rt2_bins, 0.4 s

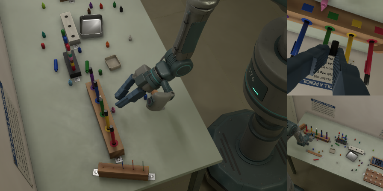R 674 6 126, 83 8 -55, -10 99 0, 12. Base. Camera 755 701 1217, -13 -54 -83, -97 24 -1

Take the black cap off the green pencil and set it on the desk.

0 126 128 70 128 128 128 255 128 128 128
